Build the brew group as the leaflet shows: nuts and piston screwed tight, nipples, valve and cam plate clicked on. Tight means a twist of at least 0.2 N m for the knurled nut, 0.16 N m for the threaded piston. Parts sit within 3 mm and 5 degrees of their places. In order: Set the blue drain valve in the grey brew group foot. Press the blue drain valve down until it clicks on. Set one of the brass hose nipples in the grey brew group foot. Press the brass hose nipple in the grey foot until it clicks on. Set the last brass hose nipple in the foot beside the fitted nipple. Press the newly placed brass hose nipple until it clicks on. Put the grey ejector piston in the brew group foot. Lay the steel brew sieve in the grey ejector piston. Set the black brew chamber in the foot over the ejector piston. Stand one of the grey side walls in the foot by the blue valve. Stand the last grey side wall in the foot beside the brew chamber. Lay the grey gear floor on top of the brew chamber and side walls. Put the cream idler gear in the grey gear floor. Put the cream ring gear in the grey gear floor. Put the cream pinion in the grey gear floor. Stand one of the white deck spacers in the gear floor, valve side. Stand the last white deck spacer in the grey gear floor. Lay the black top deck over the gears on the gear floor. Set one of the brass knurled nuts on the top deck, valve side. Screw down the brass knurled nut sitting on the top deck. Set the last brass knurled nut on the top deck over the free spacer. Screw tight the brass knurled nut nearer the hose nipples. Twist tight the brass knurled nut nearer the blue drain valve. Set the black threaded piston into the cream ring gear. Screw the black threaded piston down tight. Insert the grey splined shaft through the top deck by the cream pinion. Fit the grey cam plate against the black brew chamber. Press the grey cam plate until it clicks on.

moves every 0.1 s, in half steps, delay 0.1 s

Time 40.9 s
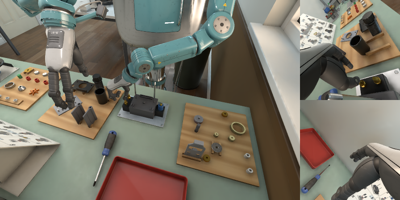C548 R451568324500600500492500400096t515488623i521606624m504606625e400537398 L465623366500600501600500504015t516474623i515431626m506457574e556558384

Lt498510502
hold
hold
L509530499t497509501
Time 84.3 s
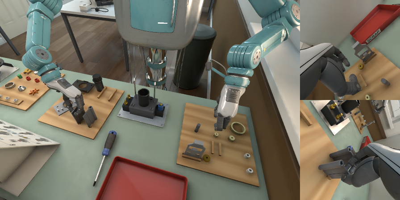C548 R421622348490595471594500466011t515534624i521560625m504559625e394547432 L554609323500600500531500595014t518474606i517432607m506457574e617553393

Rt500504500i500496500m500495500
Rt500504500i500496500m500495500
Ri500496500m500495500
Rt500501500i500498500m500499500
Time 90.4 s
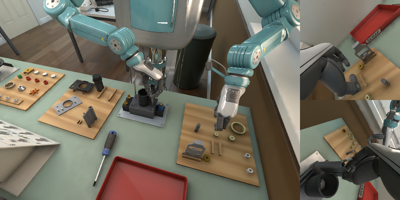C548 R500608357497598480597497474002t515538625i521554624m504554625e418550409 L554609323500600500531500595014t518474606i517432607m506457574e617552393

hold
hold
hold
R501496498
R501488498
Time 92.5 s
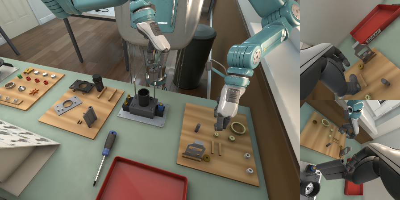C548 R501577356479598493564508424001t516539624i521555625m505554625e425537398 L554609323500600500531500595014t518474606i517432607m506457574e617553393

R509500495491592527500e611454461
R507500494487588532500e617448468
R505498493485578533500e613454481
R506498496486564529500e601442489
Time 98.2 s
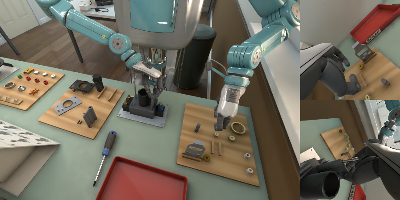C548 R501610357504592460597487479001t515539624i521555625m504554625e414541405 L554609323500600500531500595014t518474606i517432607m506457574e617553393

hold
Rt500504499i500498499m500498499
Rt500499500i500499500m500499500
Ri500501500m500501500
Rt500499500i500502500m500502500
Rt500499500i500503500m500503500
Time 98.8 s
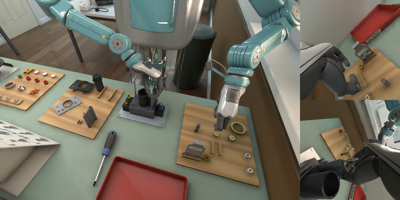C548 R501610357504592460597487479004t515537625i521555625m503555625e414541405 L554609323500600500531500595014t518474606i517432607m506457574e617553393

Rt500498500i500503500m500503500
Rt500496500i500504500m500505500
Rt500496500
Ri500503500
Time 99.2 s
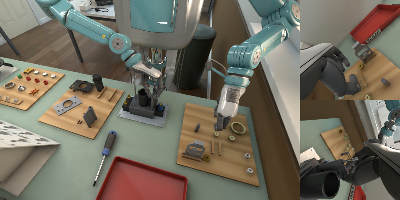C548 R501610357504592460597487479009t515535625i521559625m503559625e414540405 L554609323500600500531500595014t518474606i517432607m506457574e617553393

hold
Rm501501500
R500498500
R500490500e498488495
R500478500e495480491
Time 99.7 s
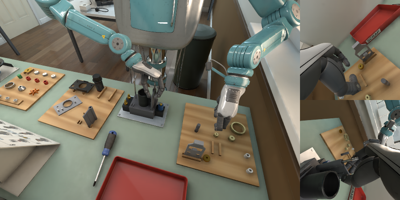C548 R501609357504592460597487479015t515532625i521562625m504562625e414540405 L554609323500600500531500595014t518474606i517432607m506457574e617553393

R493464497504502500500t500497500i500502500m500503500
R479452494513504501500
R464458492519502501500
R453476489522502500500
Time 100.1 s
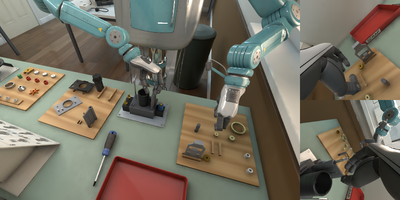C548 R499602356503593464597488478019t515530625i521563625m504564625e412533403 L554609323500600500531500595014t518474606i517432607m506457574e617553393

R447490487522504500500
R446496489522504500500e528386468
R448498485516504502500e527408476
R451500482512506503500
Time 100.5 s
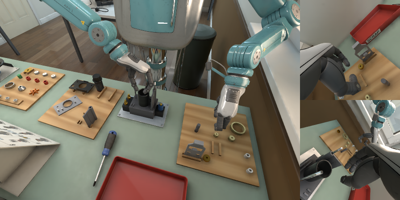C548 R488599355503598479596491474020t515529625i521564625m504565625e412512398 L554609323500600500531500595014t518474606i517432607m506457574e617553393

R461506491511504500500
R464504494511502500500
R464506494511502500500
R464506492510502502500
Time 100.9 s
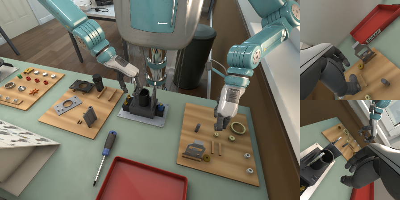C548 R479600352502599486596494471020t515529625i521564625m504565625e408513400 L554609323500600500531500595014t518474606i517432607m506457574e617553393

R456508491510502502500
R429514484513502501500
R397524478517502500500
R382532476513502501500
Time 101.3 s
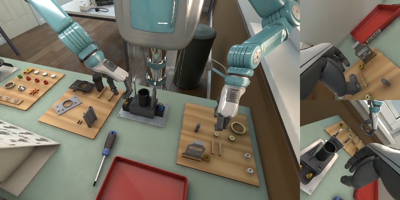C548 R468601350501600494595498469020t515529625i521564625m504565625e403520405 L554609323500600500531500595014t518474606i517432607m506457574e617553393

R384536477
R392538480e496532516
R406538481e507528505
R436532487
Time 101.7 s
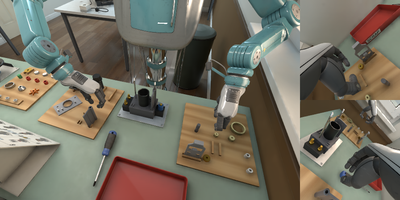C548 R444609346501600500595499468020t515529625i521564625m504565625e400529411 L554609323500600500531500595014t518474606i517432607m506457574e617553393

R466526493
R486514497
hold
hold
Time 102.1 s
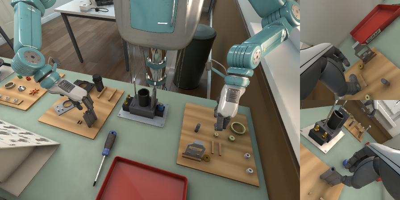C548 R435614344501600500595499468020t515529625i521564625m504565625e402534411 L554609323500600500531500595014t518474606i517432607m506457574e617553393

hold
R499516497502502501500
R498530495501504503500
R500538496
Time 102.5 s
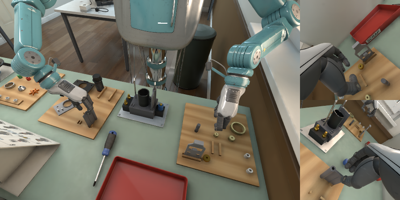C548 R434615344500600500595500468020t515529625i521564625m504565625e403534410 L554609323500600500531500595014t518474606i517432607m506457574e617553393

R499534497
R502522501
R500508500500502500500
hold
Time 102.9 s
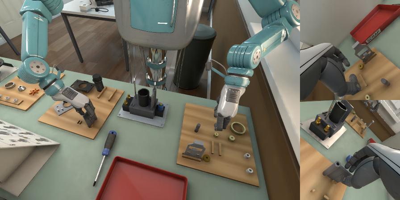C548 R434622343500600501594501467020t515529625i521564625m504565625e407539409 L554609323500600500531500595014t518474606i517432607m506457574e617553393

Rt500504500i500498500m500497500
Rt500506500i500495500m500495500
Rt500506500m500495500
Rt500505500i500495500m500495500
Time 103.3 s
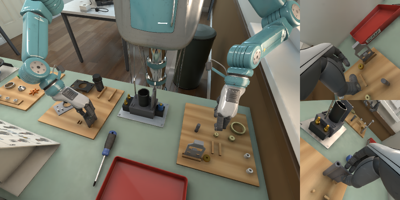C548 R434622343500600501594500466015t515532625i521562625m504562625e407539409 L554609323500600500531500595014t518474606i517432607m506457574e617553393

Rt500505500i500495500m500495500
Rt500505500i500495500m500495500
Ri500495500m500495500
Rt500500499i500500499m500497500
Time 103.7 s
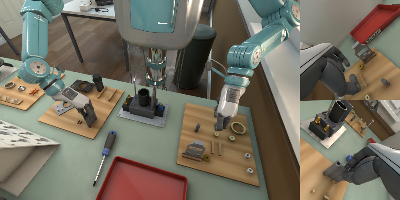C548 R434622343500600501594500466005t515537625i521557626m504556626e407539409 L554609323500600500531500595014t518474606i517432607m506457574e617553393

Rt501507498i499496499m500499499
Rt502513496i499494498m500498498
Rt502516495i499491497m500497498
Rm500496498
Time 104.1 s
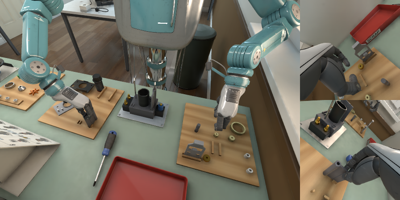C548 R434622343500600500594500466003t515538625i521556626m504555625e407539409 L554609323500600500531500595014t518474606i517432607m506457574e617553393

Ri499490496m500495498
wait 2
R500488500
R500472500
R503446499e472460506
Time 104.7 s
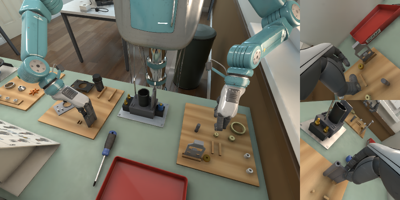C548 R434620343500600501594500466001t514539625i520555625m504555625e406538410 L554609323500600500531500595014t518474606i517432607m506457574e617553393

R507426503e465446507
R520406508e459436511
R537398515500498500500e462432513
R557402523e470432510
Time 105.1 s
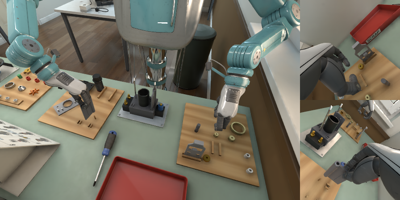C548 R438603344499600500594501466001t514539625i520555625m504554625e399528411 L554609323500600500531500595014t518474606i517432607m506457574e617552393

R573412532501498498500e481436505
R584424536
R592432539501498498500
R597442542
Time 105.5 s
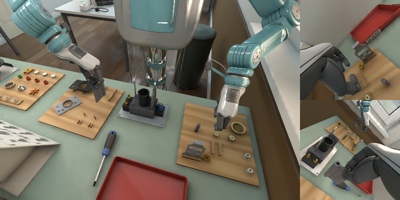C548 R453585351499600500594500467001t514539625i520555625m504554625e394514413 L554609323500600500531500595014t518474606i517432607m506457574e617552393

R599450542501498498500e520448478
R594462540e528450473
R584474536502498501500e534460470
R560490527e529480475
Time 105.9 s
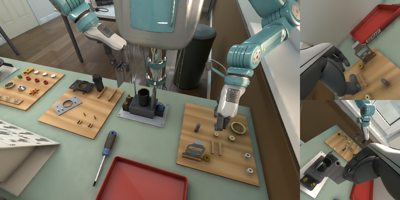C548 R474576360500600500595500468001t514539624i520555625m504554625e398503409 L554609323500600500531500595014t518474606i517432607m506457574e617553393

R535502514501498498500e519492484
R515506506
hold
hold
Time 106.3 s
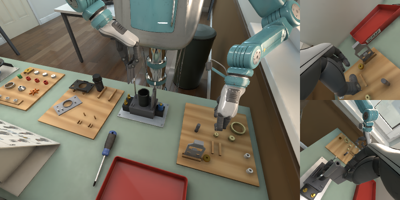C548 R480576363500600500595500469001t514539624i520555625m504554625e403500405 L554609323500600500531500595014t518474606i517432607m506457574e617553393

hold
R496506498509496495500
R494514498515492491500
R496518500512494492500
R498516499
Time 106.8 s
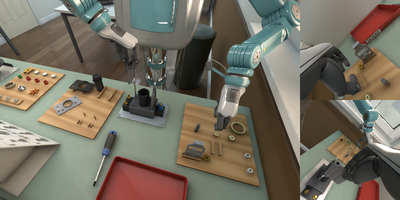C548 R480577363503600506596499472001t514539624i520555625m504554625e402505405 L554609323500600500531500595014t518474606i517432607m506457574e617553393

R500516500
R500522500
R500540500
R500556500
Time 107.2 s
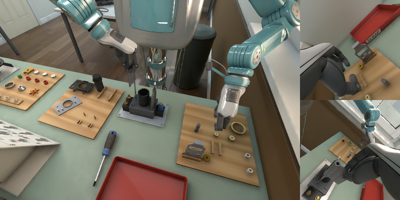C548 R480581363505600508596498473001t514539624i520555625m504554625e402509405 L554609323500600500531500595014t518474606i517432607m506457574e617553393

R500566500e511534494
R500568500t501514496
R500568500
R500566500
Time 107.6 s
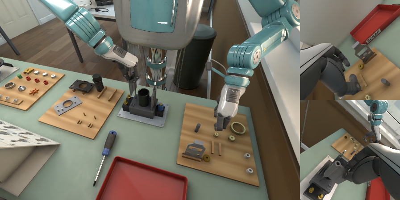C548 R480594363505600508596498473001t514539625i520555625m504555625e404516404 L554609323500600500531500595014t518474606i517432607m506457574e617552393

R500554500
R500538500
R500520500
hold
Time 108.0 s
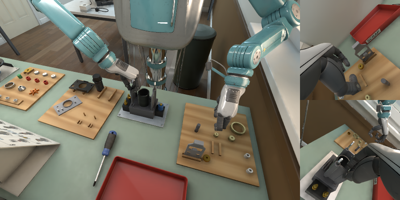C548 R480606363505600508596498473000t514539625i520555625m504555625e406525404 L554609323500600500531500595014t518474606i517432607m506457574e617553393

hold
hold
R497500501
R497502501500502500500
R497506501
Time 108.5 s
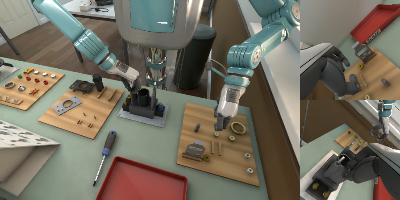C548 R480607363505600508596498473000t514539625i520555625m504555625e406525404 L554609323500600500531500595014t518474606i517432607m506457574e617552393

R500508500
R500510500
R500512500
hold
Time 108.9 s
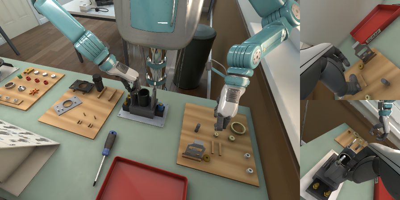C548 R480608363505600508596498472000t514539625i520555625m504555625e407526404 L554609323500600500531500595014t518474606i517432607m506457574e617552393

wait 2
R497508501
R497504501
R498504499500496500500
R501504498500494500500
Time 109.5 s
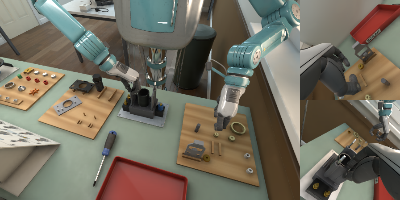C548 R480608363505600508596498472000t514539625i520555625m504555625e407526404 L554609323500600500531500595014t518474606i517432607m506457574e617553393

R503504499500494500500
R503504499500494500500
R500500500500502500500e502492496
R497500503500510500500
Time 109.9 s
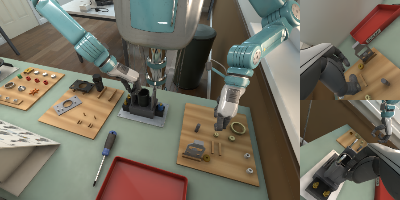C548 R480609362505600508597497476000t514539625i520555625m504555625e407528404 L554609323500600500531500595014t518474606i517432607m506457574e617553393

R495498502500510500500
R495500502502508501500
R496500500501508503500
R496500500
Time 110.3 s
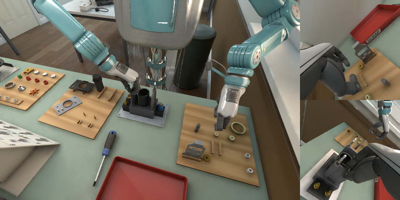C548 R479609363505600508595498469000t514540625i520555625m504555626e406526404 L554609323500600500531500595014t518474606i517432607m506457574e617552393

R498500499500498500500t500512495i500491497m500494497
R501500498499494497500
R501504498498494499500
R500506500500496500500
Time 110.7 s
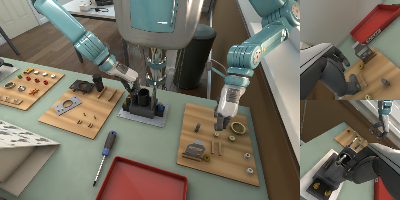C548 R479609363505600508596497471000t514539625i521555626m503555625e406526404 L554609323500600500531500595014t518474606i517432607m506457574e617552393

R500506500
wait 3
Rt500507498i500496499m501498499
R500498500t500501500i500500501m500499500
Rt500499500i500501500m500501500
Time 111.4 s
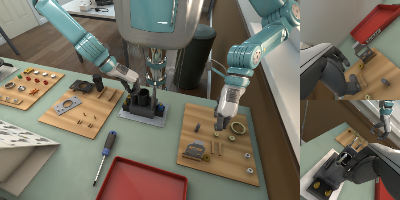C548 R480610363505600508596498472001t514539625i521555626m504555625e407527404 L554609323500600500531500595014t518474606i517432607m506457574e617552393

Rt500499500i500501500m500502500
Rt500498499i500502499m500502499
Rt500497499i500503499m500503499
Rt500494500i500506499m500505500
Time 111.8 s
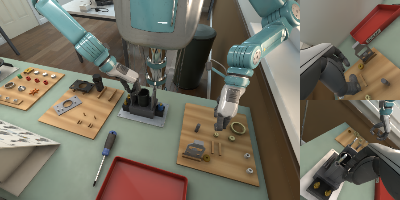C548 R480609363505600508596498472005t514537625i521557626m504557625e407527404 L554609323500600500531500595014t518474606i517432607m506457574e617552393

Rt501495500i500505500
Rt501497500i500503500
hold
hold
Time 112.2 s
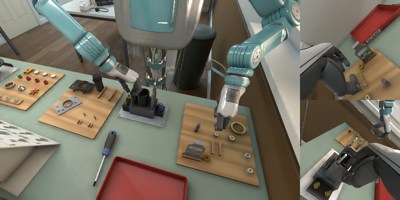C548 R480609363505600508596498472015t515532624i521562625m504561625e407527404 L554609323500600500531500595014t518474606i517432607m506457574e617552393

hold
R500494500
R500484500
R500466500
R500450500
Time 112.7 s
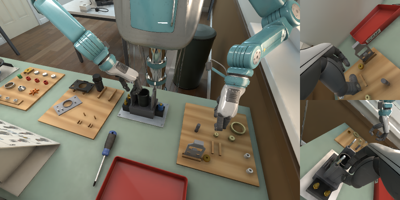C548 R480607363505600508596498472015t515532624i521562625m504561625e406526404 L554609323500600500531500595014t518474606i517432607m506457574e617552393

R500448500e490460498
R500460500
R500476500
R500490500
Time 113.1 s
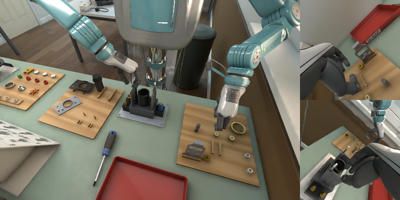C548 R479597363505600508596498472015t515532624i521562625m504562625e404518404 L554609323500600500531500595014t518474606i517432607m506457574e617552393

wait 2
R500500500t500499501i500502501
Rt500490502i499513503m501493494
Rt500475502i497528502m502482476
Rt500463499i495536498m502483460
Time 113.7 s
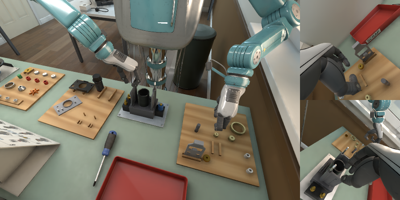C548 R479597363505600508596498472019t515529625i521566627m504560624e404518404 L554609323500600500531500595014t518474606i517432607m506457574e617552393

Rt501466497i495530496m502490462
Rm501500475
Rm500501488
Rt500497499
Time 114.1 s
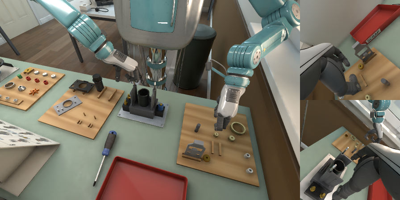C548 R479597363505600508596498472068t515491624i516604624m506543579e404518404 L554609323500600500531500595014t518474606i517432607m506457574e617552393

hold
R493502501t500505501i500494501
R478508502499502502500t500510501i500488501
R452518506499504502500t500514501i500488501
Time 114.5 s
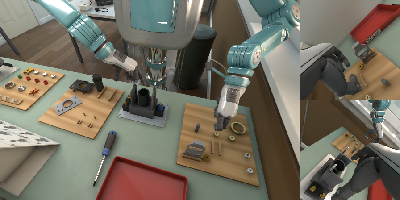C548 R479597363505600508596498472069t516489623i516602625m506543574e404518404 L554609323500600500531500595014t518474606i517432607m506457574e617552393

R422528511497506501500t500513497i500493498
R397536514497508503500t499512491i499492490e446514558
R382542515497508503500t500511485i500490484e448518563
R377544515497508503500t501516494i501487498m500500499e453524567
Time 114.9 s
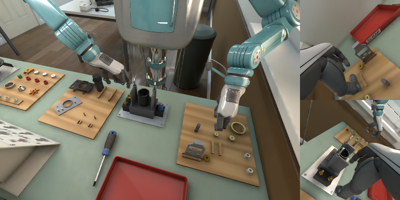C548 R464602365503600506595499468044t516507621i515587623m506543574e395521413 L554609323500600500531500595014t518474606i517432607m506457574e617553393

R377546517498508504500t500499499i500501499m500501500e462528567
R377546517498508504500t499502495i500497494m500501500e471526562
R377546517497508503500t500496494i500501491m500500501e477528556
R377548515497508503500t500499496e485526543
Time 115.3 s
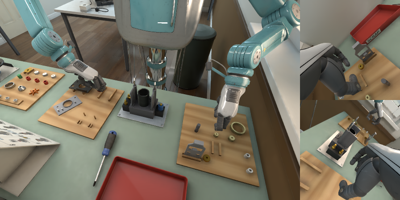C548 R437612368502600504593500462032t516514614i515579615m506544574e387526427 L554609323500600500531500595014t518474606i517432607m506457574e617552393

R379550516497508503500t500499499m500499500e492528536
R384550515497508503500e499532523
R393550515497506503500t500500499
R416546511497506503500
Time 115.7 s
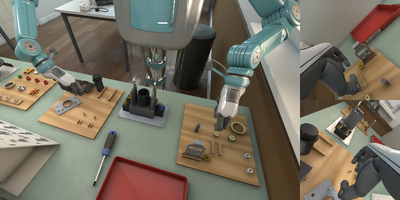C548 R409624372501600501590500456032t515514609i516579609m506543574e385534436 L554609323500600500531500595014t518474606i517432607m506457574e617553393

R448536507
R473522502499502502500
R492510499
hold
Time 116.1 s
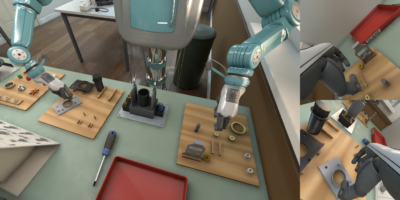C548 R399630373500600500589500454032t516514609i516580609m506543574e387538435 L554609323500600500531500595014t518474606i517432607m506457574e617553393

R500500500
hold
R500504500
R501514498
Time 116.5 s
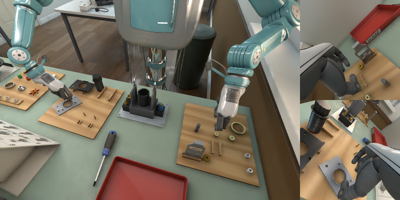C548 R398630373500600500589500454032t516514609i516580609m506543574e388539435 L554609323500600500531500595014t518474606i517432607m506457574e617553393

R502530496500502500500
R500544496
R500546500
R500536500
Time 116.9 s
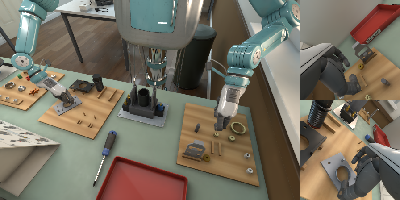C548 R398637373500600500588500453032t516514609i516580609m506543574e391543433 L554609323500600500531500595014t518474606i517432607m506457574e617553393

R500522500
R500510500
hold
hold
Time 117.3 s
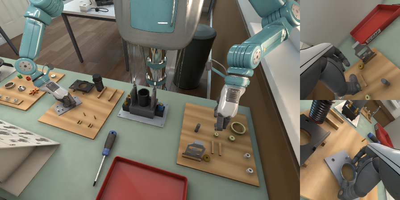C548 R399641373500600500588500453032t516514609i516579609m506543574e395547431 L554609323500600500531500595014t518474606i517432607m506457574e617553393

Rt501505498i501495498
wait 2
Rt500502499i500495500
Rt500500499
Rt500501500i500499500
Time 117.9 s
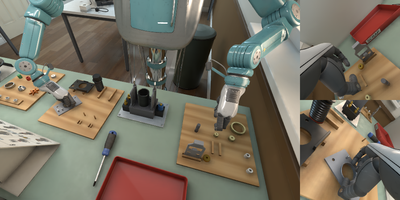C548 R399641373500600500588500453026t516518607i516574608m506543574e395547431 L554609323500600500531500595014t518474606i517432607m506457574e617553393

Rt500504499i500498499m500500498
Rm500500497
Rt500505499i501496499m500500497
Rm500500497
Rt500505499i501495499m500500497
